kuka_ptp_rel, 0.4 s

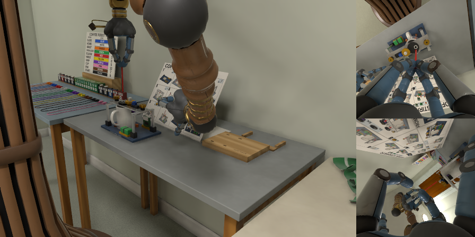R joints 95 62 -144 100 3 45 -61, 463 -216 181, 46 89 -1, -89 46 0, 23, tips 0 -21 162, 140 0 163, 0 22 163, -145 0 158. L joints 28 99 -116 137 77 -66 38, 402 54 296, -1 0 -100, -31 95 1, 1, tips 0 9 180, 10 0 180, 0 -11 181, -11 0 179. Torso joints 527. Base. Camera -281 -1000 452, 66 68 -31, 72 -69 1

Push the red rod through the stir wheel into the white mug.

R: PTP_REL {A1 0.06, A2 0.22, A3 0.05, A4 0.40, A5 0.04, A6 -0.21, A7 0.08}
R: SET_index({index_x 0.5, index_y 0.0, index_z -0.9})
L: PTP_REL {A1 -0.31, A2 -0.67, A3 -1.08, A4 -0.46, A5 -1.15, A6 0.34, A7 0.21}
L: GRIP(0.0)
SET_torso({t1 -2.4})
